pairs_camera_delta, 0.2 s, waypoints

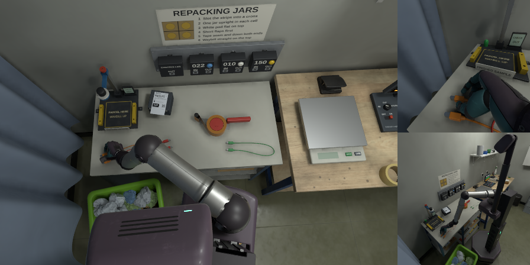R -490 110 1366, -62 38 69, -22 -92 31, 10, tips 15 29 124, 15 65 125, 6 44 74, -10 40 66, -21 39 59. Base. Camera 1353, 0 -32 -95

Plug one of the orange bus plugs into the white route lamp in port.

position x=+0 y=+1 z=+2 rotation rx=+0.0 ry=+0.0 rz=+0.0 grip=+1 thumb thumb_x=+0 thumb_y=-1 thumb_z=+0 index index_x=+0 index_y=+1 index_z=+0 middle middle_x=+0 middle_y=+0 middle_z=+0 ring ring_x=+0 ring_y=+0 ring_z=+0 little little_x=+0 little_y=+0 little_z=+0 | base forward=+0 left=+0 turn_left=+0.0
